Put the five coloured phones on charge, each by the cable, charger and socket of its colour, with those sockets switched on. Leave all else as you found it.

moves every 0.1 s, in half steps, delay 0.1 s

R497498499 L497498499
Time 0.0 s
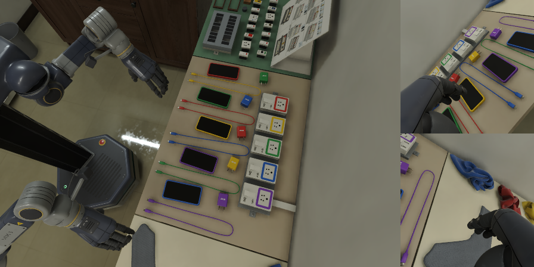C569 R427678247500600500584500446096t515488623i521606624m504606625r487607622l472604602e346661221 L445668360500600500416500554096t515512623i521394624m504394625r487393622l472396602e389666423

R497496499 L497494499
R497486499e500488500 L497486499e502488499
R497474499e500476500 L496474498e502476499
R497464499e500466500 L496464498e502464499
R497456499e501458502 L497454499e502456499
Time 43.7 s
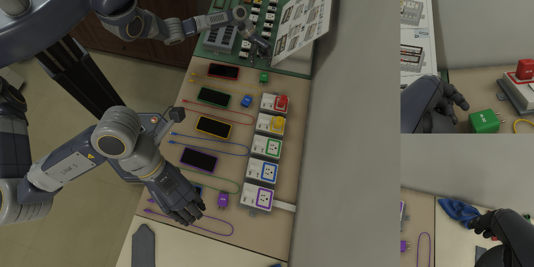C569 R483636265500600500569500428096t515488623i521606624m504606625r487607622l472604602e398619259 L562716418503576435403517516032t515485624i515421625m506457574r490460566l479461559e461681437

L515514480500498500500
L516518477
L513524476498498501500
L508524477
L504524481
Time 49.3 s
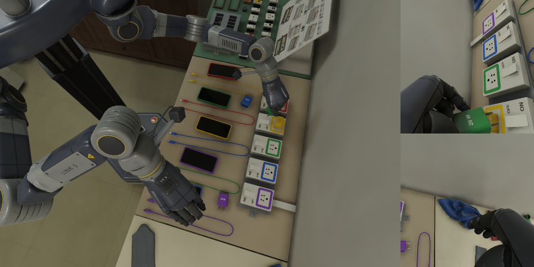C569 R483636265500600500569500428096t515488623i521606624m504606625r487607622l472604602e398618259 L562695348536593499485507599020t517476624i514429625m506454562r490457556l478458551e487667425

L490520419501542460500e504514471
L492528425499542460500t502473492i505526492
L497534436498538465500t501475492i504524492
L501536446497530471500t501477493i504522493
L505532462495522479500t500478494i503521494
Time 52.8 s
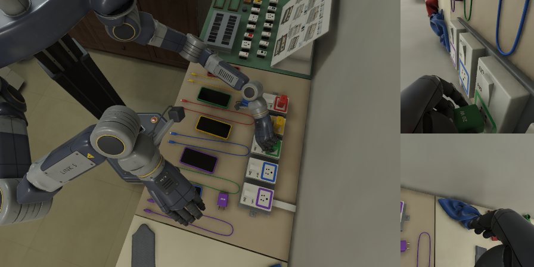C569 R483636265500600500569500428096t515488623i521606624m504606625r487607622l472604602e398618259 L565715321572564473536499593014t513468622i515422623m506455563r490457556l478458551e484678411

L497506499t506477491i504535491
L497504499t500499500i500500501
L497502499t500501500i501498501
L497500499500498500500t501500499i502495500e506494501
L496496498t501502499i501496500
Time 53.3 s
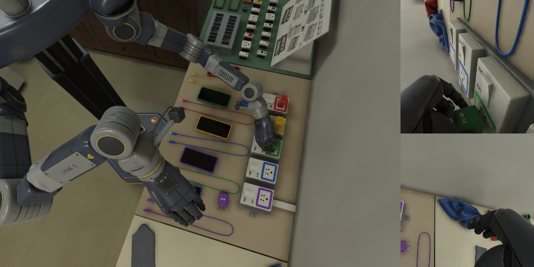C569 R483636265500600500569500428096t515488623i521606624m504606625r487607622l472604602e398618259 L565715320572564474536499593019t512471622i514420624m506455563r490457556l478458551e484678411

L495494496t501511501i500492501m500501503r500501502l500501501
L495494496t502517501i500495501m500501507r500504503l500502505
L497496495t502515502i500499501m500501508r500501505l500501504
L497494495t501508501i500504500m500501507r500501504l501502504
L498490497500496500500t501502501i500505501m500500505r500499505l501501504
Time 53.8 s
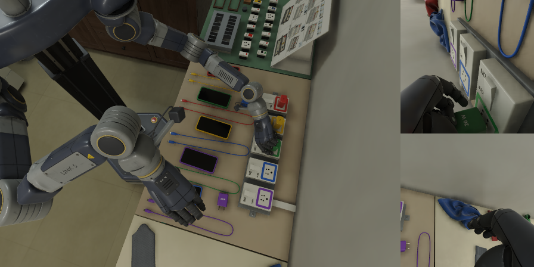C569 R483636265500600500569500428096t515488623i521606624m504606625r487607622l472604602e398618259 L564715319572564474535499594037t514488624i515414625m506457570r490459560l478460555e485677411

L503482498498492501500r500501505l501501504
L509476499497488499500
L518484497499490498500m500500501r500500502
L523498494500496500500r500500501l500500501
L518512495
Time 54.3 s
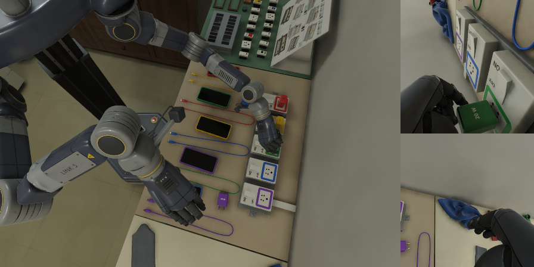C569 R483636265500600500569500428096t515488623i521606624m504606625r487607622l472604602e398618259 L568711319574564479528500596036t515488624i515419626m506457574r490460565l479461559e486676411

L506522498
L498528501
L495540503m500500501
L495548503
L496554505
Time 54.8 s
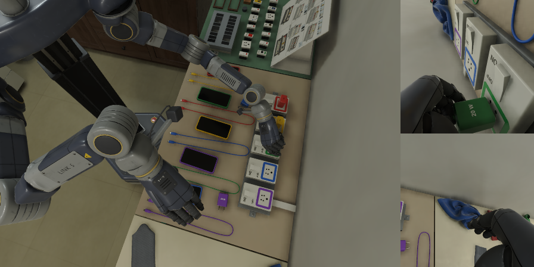C569 R482635265500600500569500427096t515488623i521606624m504606625r487607622l472604602e398618259 L570714317574563478528501596036t515488624i515419626m507456571r490460566l479461560e487676407

L499538506
L497526507m499500504
L493506507m499500504e502498513
L482488510m499500505e499496523
L457482515m500500504
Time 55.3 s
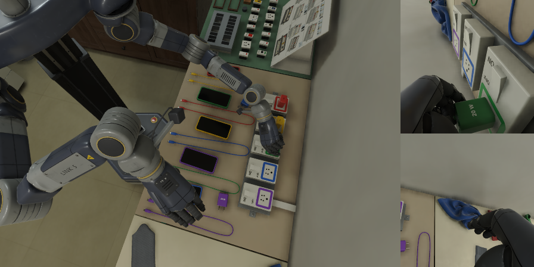C569 R484636265500600500569501428096t515488623i521606624m504606625r487607622l472604602e398619259 L568714318573565479528500596036t515488624i515419626m506456575r490460566l479461560e487676409

L434482524502500496500m500500501
L426492537509500496500m500500499
L431502545515500494500m500500498
L451514541517500496500
L470524533515500497500
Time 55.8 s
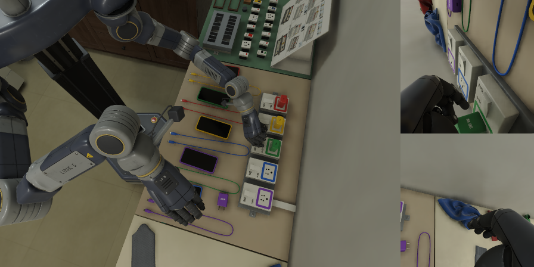C569 R483635265500600500569500428096t515488623i521606624m504606625r487607622l472604602e398618259 L553712327575564483528492596036t515488624i515419626m506456575r490460566l479461560e476682419

L484530519
L493532507
L497530502503500501500
L499526503
L501512502i503499500e510494500
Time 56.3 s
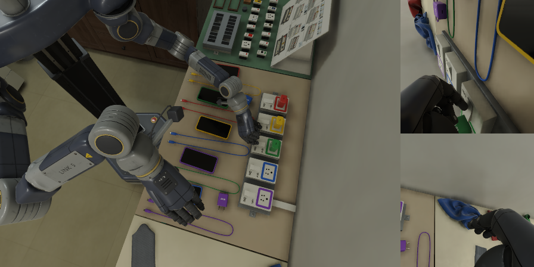C569 R483635265500600500569500428096t515488623i521606624m504606625r487607622l472604602e398618259 L550717331577562486527488595035t515488624i513419625m506456574r490460566l479461560e471685420

L501490502e517490503
L500462500e521486505
L498438501i502500500e523480506
L497440502i500500501
L496458501i499500500
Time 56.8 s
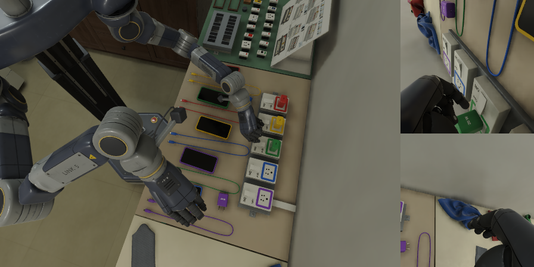C569 R484636265500600500569500428096t515488623i521606624m504606625r487607622l472604602e398618259 L550709331576564487528486595036t515488624i516418625m506456574r490460566l479461560e474682422

L497478499
hold
hold
hold
L492498496499494503500i500501500
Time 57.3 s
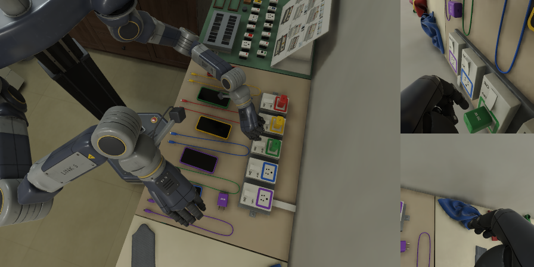C569 R484636265500600500569500428096t515488623i521606624m504606625r487607622l472604602e398618259 L550705331576564487528486595036t515488624i515419625m506456574r490460566l479461560e476680422

L488498486500488510500t500491499i500509499m500500499l500500499
L482500474501480519500t500498500i500502500m501500500l501500500
L475502464501470526500t500487499i501512499m500500498r500500499l500500499
L470502453501462533500t500503501i500497501m500500501r500500501l500500501
L466502448499456537500t500503500
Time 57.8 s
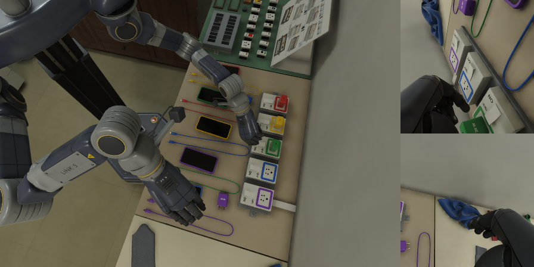C569 R483636265500600500569500428096t515488623i521606624m504606625r487607622l472604602e398618259 L546706325565576501511489599024t515480624i515427625m506456573r490460565l479461559e479681416

L466500448496454539500m500500501r500500501
L465500449491454540500
L466500451489454540500t500501500
L467502452485456537500e514490449
L465502453482456537500
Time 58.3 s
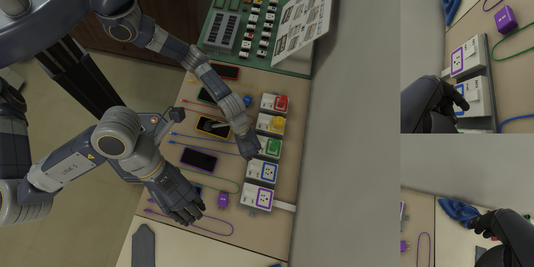C569 R483636265500600500569500428096t515488623i521606624m504606625r487607622l472604602e398618259 L535707311527595516472492596032t515486624i515421626m506456574r490460566l478461560e486679397

L465502453478454535500
L465504453477454533500
L465504456474454530500
L465504456471454528500
L465504456468456527500
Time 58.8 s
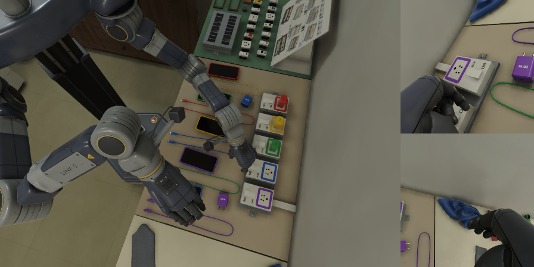C569 R483636265500600500569500428096t515488623i521606624m504606625r487607622l472604602e398618259 L524709296489599494432497573032t515486624i515421626m506456574r490460566l478461560e482682387

L463508457468456524500
L462510459466454521500
L460512460463454516500
L460514460461456515500
L463514465465460512500
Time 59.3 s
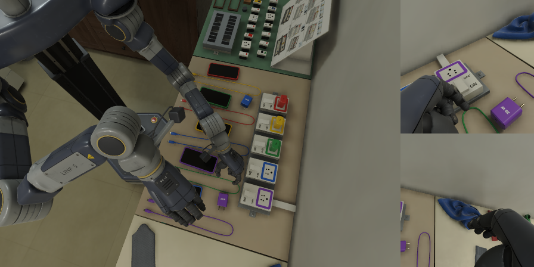C569 R483636265500600500569500428096t515488623i521606624m504606625r487607622l472604602e398618259 L514712284480589458409500542032t515486624i515421626m506456574r490460566l478461560e471690385

L470512470470466509500e457520501
L478510479479476505500e474512501
L485506489487486502500
L492502496494494502500
L496498498498498501500
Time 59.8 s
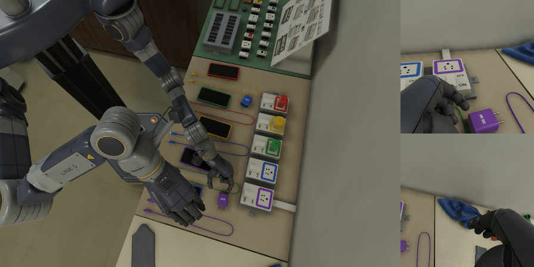C569 R483636265500600500569500428096t515488623i521606624m504606625r487607622l472604602e398618259 L508714277488577437402500520032t515486624i515421626m506456574r490460566l478461560e460696385

hold
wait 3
L499500503
L501500502
hold
hold
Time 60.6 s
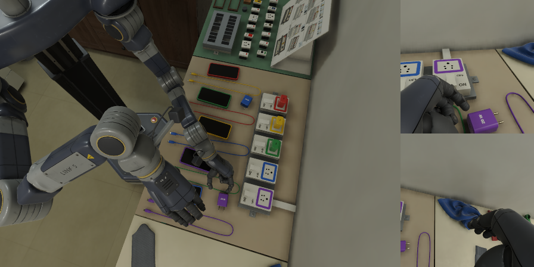C569 R483636265500600500569500428096t515488623i521606624m504606625r487607622l472604602e398618259 L509714277488576437402500519032t515486624i515421626m506456574r490460566l478461560e460696385

hold
L502502499
L505506494
L511512488
L513518484
L514524481
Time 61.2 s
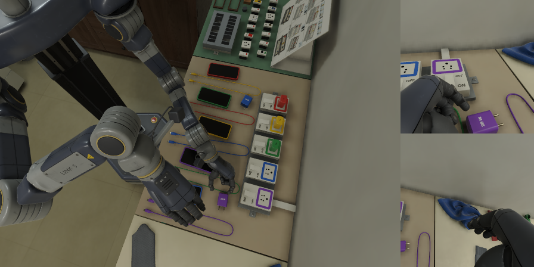C569 R483636265500600500569500428096t515488623i521606624m504606625r487607622l472604602e398618259 L510716275488577437402500519032t515486624i515421626m506456574r490460566l478461560e461695384

L511526478
L506526481
L499524484
L496520488
L496514491
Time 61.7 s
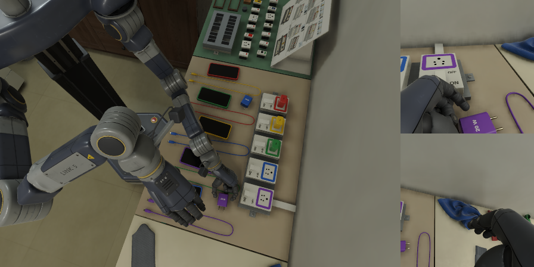C569 R483636265500600500569500428096t515488623i521606624m504606625r487607622l472604602e398618259 L513723269488577437402500519032t515486624i515421626m506456574r490460566l478461560e464693380

L498510494
L498506497
hold
hold
Lt500495500i500505500
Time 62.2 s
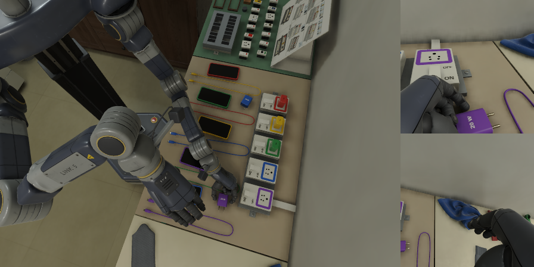C569 R483636265500600500569500428096t515488623i521606624m504606625r487607622l472604602e398618259 L513726267488576437402500519032t515486624i515421626m506456574r490460566l478461560e464693379

Lt500489500
Lt500495500i500506500
Lt500496500i500507500
Lt500497500
Lt502479495i503522494m500500498r500500498l501500498
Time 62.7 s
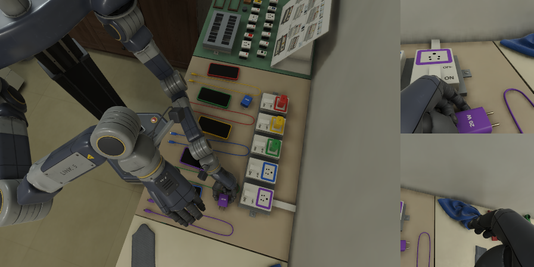C569 R483636265500600500569500428096t515488623i521606624m504606625r487607622l472604602e398618259 L513726267488576437402500519022t515479625i515428626m506456574r490460566l478461560e464693379

Lt504458483i506539482m500500497r500500497l501500497
Lt506453478i508544476m500500497
Lt504460483i505538482m500500497r500500497l501500497
Lt504465487i504534486m500500497r500500497
Lt503472490i504529489m500500497l501499497
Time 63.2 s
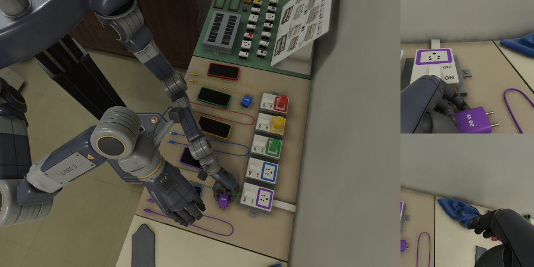C569 R483636265500600500569500428096t515488623i521606624m504606625r487607622l472604602e398618259 L513726267488577437402500519018t515476624i517430625m506456570r490460562l479461556e464693379

Lt503478494i501523493m500500497r500500497
Lt503485496i499517495m500500497l500500498
Lt503489497i499512497m500500497r500500497l500500498
Lt502492498i500508498m500500497l500500498
L498492501t501490498i501509498m500500497r499499498
